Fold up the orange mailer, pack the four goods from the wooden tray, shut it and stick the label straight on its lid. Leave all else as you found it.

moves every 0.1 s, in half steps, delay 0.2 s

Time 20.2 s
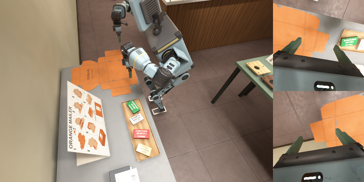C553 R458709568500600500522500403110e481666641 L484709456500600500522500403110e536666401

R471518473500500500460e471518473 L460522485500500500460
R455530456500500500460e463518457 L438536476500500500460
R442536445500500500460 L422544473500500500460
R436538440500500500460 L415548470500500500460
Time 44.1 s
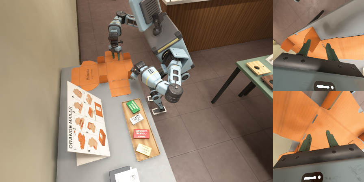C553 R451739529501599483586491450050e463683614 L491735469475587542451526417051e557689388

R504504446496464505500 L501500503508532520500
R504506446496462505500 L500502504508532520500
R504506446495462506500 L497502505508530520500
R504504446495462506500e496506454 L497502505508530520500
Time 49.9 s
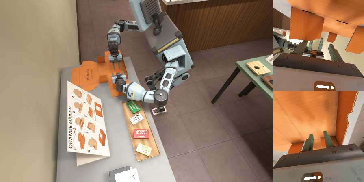C553 R457734492505597476597500523035e460684582 L458732476479532593403501478072e540710394

R582502482485500495500
R566522488487500496500
R542540492
R515556496e496524498
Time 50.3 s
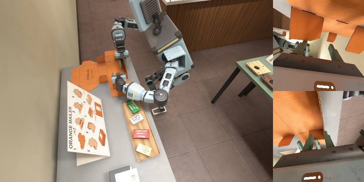C553 R472727490507594467597500523035e461682584 L458732476479532593403501478071e540711394

R501558498
R500548500
R500530500
hold
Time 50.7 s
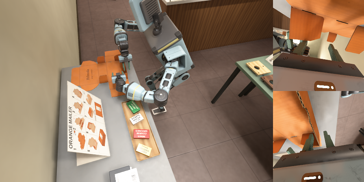C553 R478736488508593464597500523035e460687584 L457732476479532593403501478071e540711394

hold
R497500501500500500466
hold
hold
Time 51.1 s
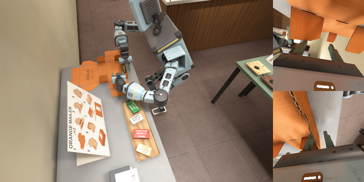C553 R478741488508593464597500523035e459689584 L457732476479532593403501478071e540711394

hold
hold
hold
hold
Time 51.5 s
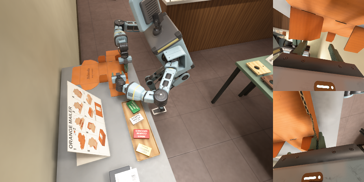C553 R477741488508593464598500522003e459689585 L457732476479532593403501478072e540711394

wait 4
R505504498
R505508498
hold
hold
L496488498
L488468497495498502534
L457466488483500498500
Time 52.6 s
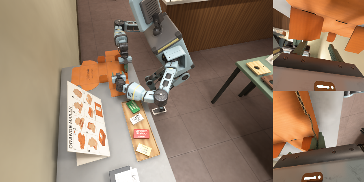C553 R477741489508593463598500521003e459689585 L458732476479532593403501478072e540711394

L424482478471500495500e431460528
L401496474464500491500e412454544
L398504472464500491500e409456554
L408512475474500494500e419474556
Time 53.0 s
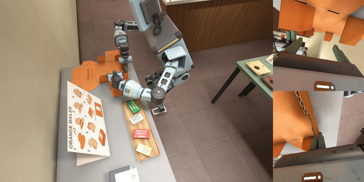C553 R477741488507593463598501522003e459688585 L449726474479542588403500477106e532705396

L424522478486500497500e435492551
L455540487492498498500e465506530
L485558495492498498500e488516512
L500564500494500499500e498520504
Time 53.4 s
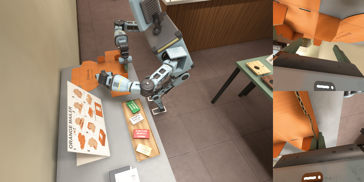C553 R477741488507593463598501522003e459688584 L431727469482558579402500478106e515699408

L504562502494500499500
L513544502
L521522503
L524496505508500502500
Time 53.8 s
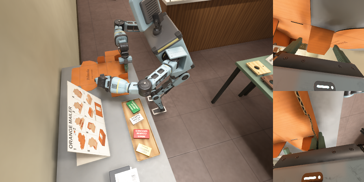C553 R477741488507593463598501522003e459689585 L427739468482563576403500477106e513703410

L525478508520500505500
L528468507528500507500
L533464510530502506500
L539464512530502506500
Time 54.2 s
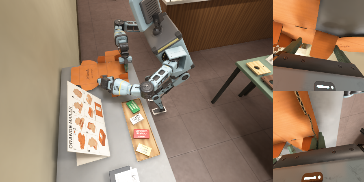C553 R478741488508593463597501522003e459689585 L432741469481558579403499477106e517706406

L544470515529502505500
L549478517523502502500
L551484518517504502500
L554496517512504499500
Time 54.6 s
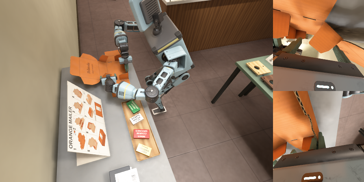C553 R478741488509593463597500523003e459689585 L438735470477542588403499476107e526711401

L552504516
L548512515
L544520515
L539524512497504492500
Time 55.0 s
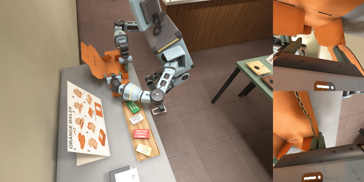C553 R478741488509593463597500523003e459689585 L449730473476530592403497475106e535713396

L533526510495502491487
L518526504
L506522501499502493477
L506524505
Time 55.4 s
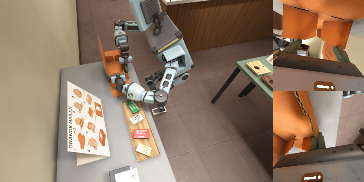C553 R478741488508593463597500523003e459689585 L456731476477531592403496477106e540713394

L507524508498504490486
L508526506
L511528505
hold
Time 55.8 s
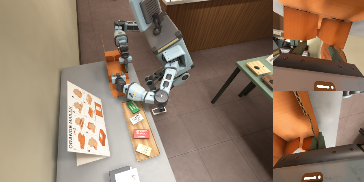C553 R478741488509593463597500523003e459689584 L456732475476531592403496476068e540714394

hold
R498500499500500500500
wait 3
R498500499500500500527 L511530505
L511534505
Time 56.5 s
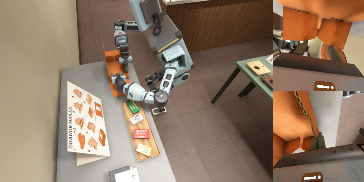C553 R478741488509593463597500523003e459689584 L456732475476531592403496476068e540714394

L511536505
R500498500
R497484505
R494462513500502500470
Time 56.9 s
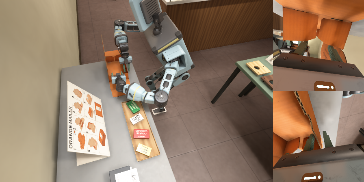C553 R478741488509593463597500523030e459689585 L456732475475530592403495476068e541714394

R487436527503506499500
R483424540503512499500
R476442557505522498500e506460552
R471470568509530495500e507468559
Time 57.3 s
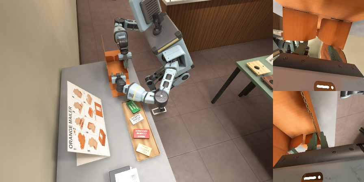C553 R476731493508593464598500520006e460685588 L456732475475530592403495476067e541714394

R468490571510534494500e507482563
R467496568510536494500e509486560
R468498567510536494500
R468500567510536494500
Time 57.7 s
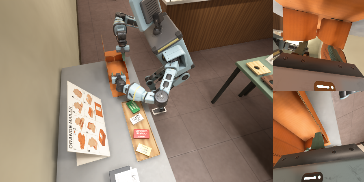C553 R471724508503594467600496497000e461679600 L456732475475530592403495476067e541714394

R469502567510536494500
R468500569509536495500
R469498567509538495500
R468500567510536494500e517492546
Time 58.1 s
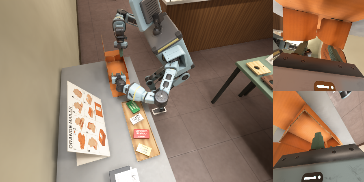C553 R464724523499596473595493470000e463677612 L456732475475530592403495476067e541714394

R468502567510536494500e520488545
R467504568510536494500
R465510572510536494500
R462516573509536495500 L511536505497504488500
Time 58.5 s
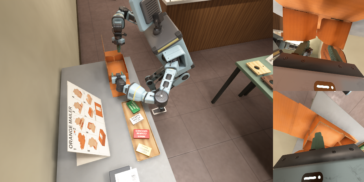C553 R458724537496598480583492444000e467676623 L456732475475530592403495476067e541714394

R461526576511538496500
R458534577512536495500
R458536577510536494500e521514539
R458538577509536495500e522512537
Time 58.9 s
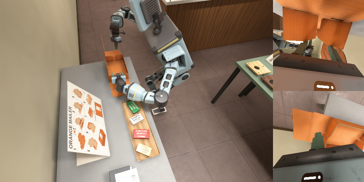C553 R451727552496599487567493426000e471678634 L456732475475530592403495476067e541714394

R457536579509536495500
R458538577510536494500
R459544576510536494500
R463548567509532495500
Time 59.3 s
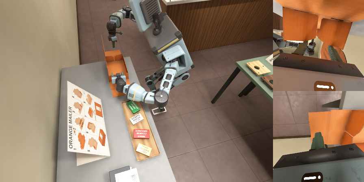C553 R441736571498600495541496409000e476682642 L456732475475530592403495476067e541714394

R475550541505520498500
R491548514e499514502
R497532501e500502500
hold
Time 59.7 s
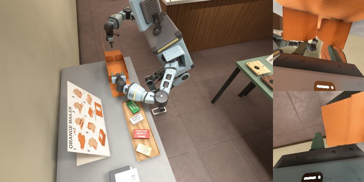C553 R435746583500600499523499403000e478687646 L456732475475530592403495476067e541714394

hold
hold
R498502490
R498504481502498501500
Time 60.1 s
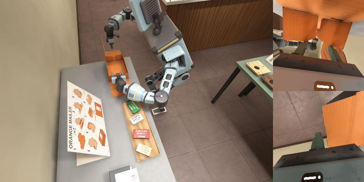C553 R435749583500600500523500403000e478687646 L456732475475530592403495476067e541714394

R498510486
R499514493
R498516499
R499516497
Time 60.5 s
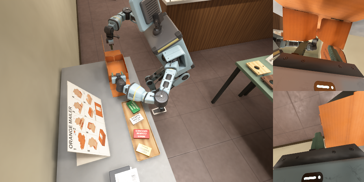C553 R435749580500600500524500403000e477687644 L456732475475530592403495476067e541714394

R501512494
R502506487
R503500486
R503498486
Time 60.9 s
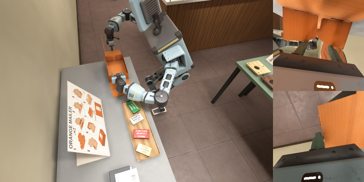C553 R435753580500600500524500403000e476689644 L456732475475530592403495476067e541714394

R501494489
R500488491496498498500
R501480489488498497500
R500474487478500494500
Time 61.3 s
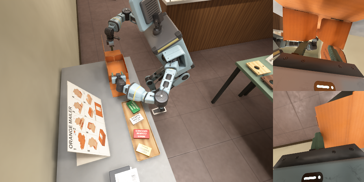C553 R435752578499600501524501403000e475688643 L456732475475530592403495476067e541714394

R501472485469500491500
R502470483464500491500
R502472481461500492500
R502476479461500490500
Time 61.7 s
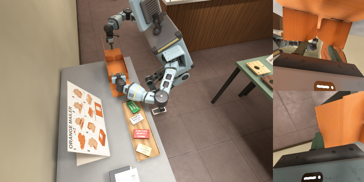C553 R436746577504599484523484404000e478689646 L456732475475530592403495476067e541714394

R502482477461500490500
R504486473462500491500e519514520
R504494469461500492500e516514517
R505498467462500491514
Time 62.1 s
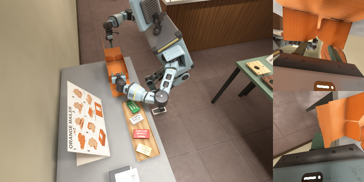C553 R436742574511590458521457412000e483692652 L456732475475530592403495476067e541714394

R505498467462502491500
R506494465462502491533
R508480466462500491500
R510468456464500491540
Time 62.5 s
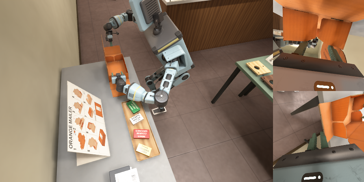C553 R438740568516575435518433427020e485696655 L456732475475530592403495476067e541714394

R510466447477500493540
R515470434488500497536
R516480421e471490473
R517488419e468488469
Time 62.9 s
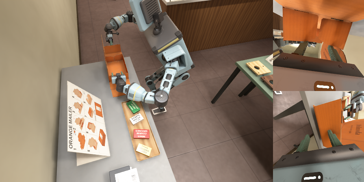C553 R440734558520558421514419444069e486700655 L456732475475530592403495476067e541714394

R518498422e467494464
R519504425502500501488e467496462
R516500430506498501500e466484459
R515494443514498503486
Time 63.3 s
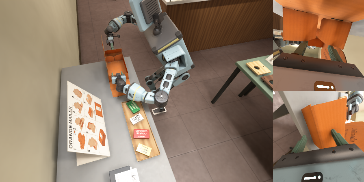C553 R444731544519557420514418444083e480698649 L456732475475530592403495476067e541714394

R509498462526498506500
R503502479534498508495
R501506489538500509500
R501510494538500509500
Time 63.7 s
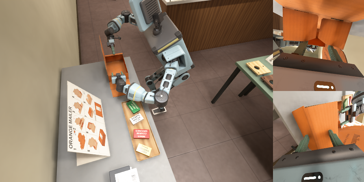C553 R447730532518567428516426435062e473693640 L456732475475530592403495476067e541714394

R501512494538498509500
R500512496540498509495
R500514496540500509500e484448441
R498518499540500509493
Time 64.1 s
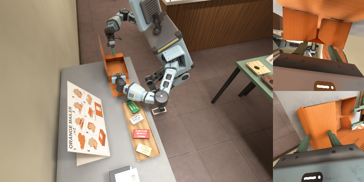C553 R447731531512585448521447418057e469684632 L456732475475530592403495476067e541714394

R498524499539498510500
R499534502538498509490
R497540505539498508500
R497544505538500509504 L511536505
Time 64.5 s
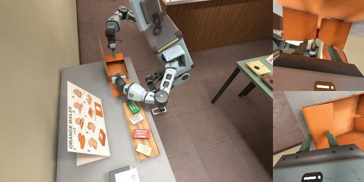C553 R447733531506597474523474406045e466674619 L456732475475530592403495476068e541714394

R494540508531500518500
R488528510524498525500e502476463
R486520511516498530500e506474474
R483518507512498535500e508472479
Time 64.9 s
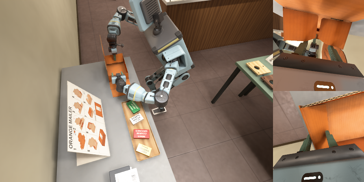C553 R446740532495600498525499403047e464670607 L456732475475530592403495476067e541714394

R483518507508496537500
R483516507508496537500
R484516506507496537500e499500479
R485514504506496534500e493514488
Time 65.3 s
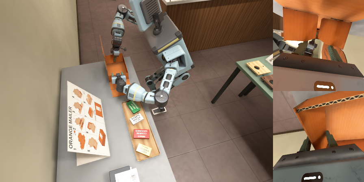C553 R444743533470595505525513404047e466664602 L456732475475530592403495476068e541714394

R489510504504498520500e494514495
hold
hold
hold
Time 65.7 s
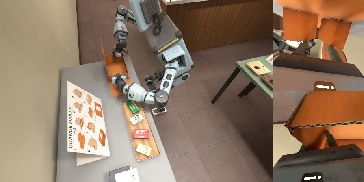C553 R442745533452588507524520405047e465665600 L456732475475530592403495476068e541714394

R496502505502500501461 L509536509
R494502508
R494500513 L508536511
R492498516
L507536512
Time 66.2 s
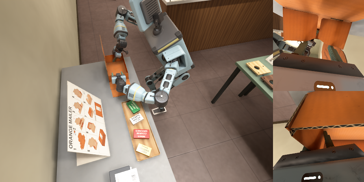C553 R442746534452587506524520405030e465666600 L456732475475530592403495476067e541714394

R493506514506504501500
R495506511498504499500 L507536512
R496506509490504497500 L507534512
R496514509492502498500 L507528512
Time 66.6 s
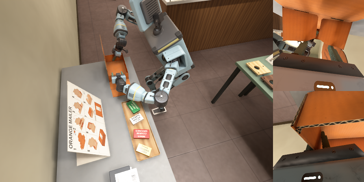C553 R442745534454589500525513404018e465666604 L456732476475530592403495475068e540714394

R496520509500502500500 L508520511
R496524509504502500500 L509512509
R496530509504502500500 L510504507
R496538509504502500500 L504496506
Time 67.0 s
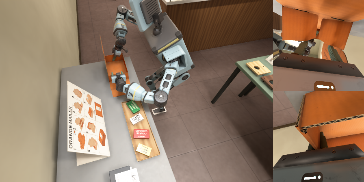C553 R442746534456589490525502403011e465669611 L456732477476531592403496476067e540714394

R496544507 L498488504
R496544507505500498500 L496490500
hold
R496542507
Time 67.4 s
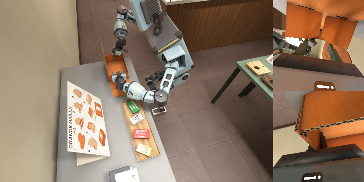C553 R442747534455589490524501403010e465670611 L458730478478532592403499477066e539713394

hold
hold
hold
L493504501
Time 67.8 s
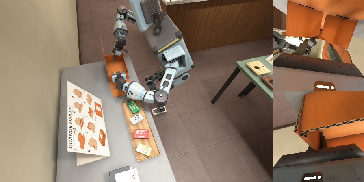C553 R442747534455589490524501403010e465670611 L458730477479532592403500477066e539713394

hold
L493504501
hold
hold
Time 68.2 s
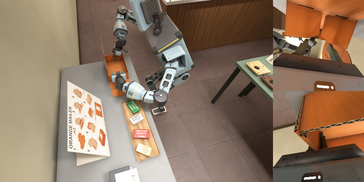C553 R442747534455589490524502403010e465671611 L457730477479532592403500477066e539713394

hold
R496546505501500498500
R496550505499500497500e492520498
R496550505499498497500e493520496
